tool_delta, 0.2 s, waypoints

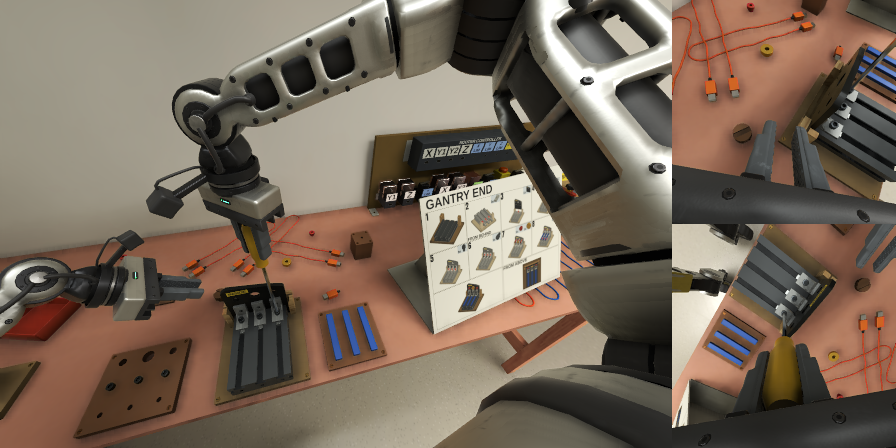R -134 274 263, 0 100 -3, -89 1 46, 25. L -297 408 273, 58 70 42, 58 1 -81, 18. Base. Camera 539, 0 64 77, 100 0 0

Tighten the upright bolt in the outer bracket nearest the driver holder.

R499502500498499542490 L500499501 B500500500
